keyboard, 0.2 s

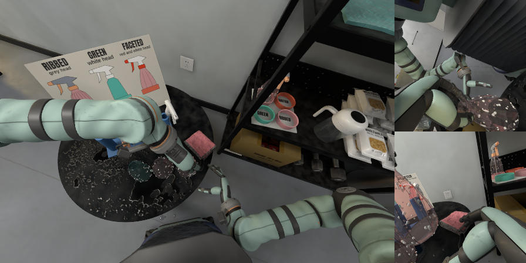R 86 554 78, -77 50 39, 45 0 89, 81, tips 12 -7 104, 18 86 105, 3 86 105. L 11 407 102, 20 95 23, -75 0 66, 20, tips 13 -22 104, 18 -55 105, 4 -54 105. Base. Head -12 34. Camera 636, 9 90 44, 99 -10 0

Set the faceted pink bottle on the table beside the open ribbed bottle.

L> d5 f32 w4 x15
